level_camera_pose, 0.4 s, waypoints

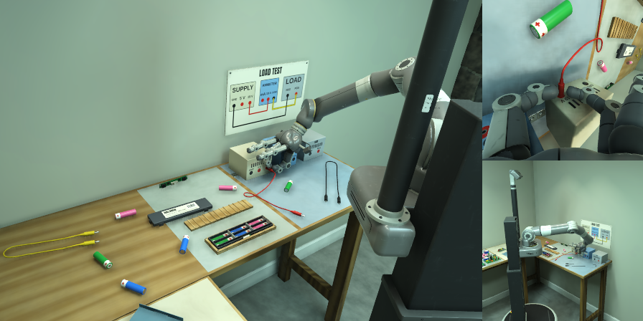R 159 716 1296, -53 78 -34, -62 -63 -46, 13, tips 0 -19 158, 30 124 157, 0 17 160, -30 124 157. Base. Camera 753, 3 47 88, 100 -6 0
R540679574447578466438437454013t500500500i500500500m500500500r500500500 B500500500

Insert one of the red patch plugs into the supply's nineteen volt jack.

R543671572448581473430442458014t500499500
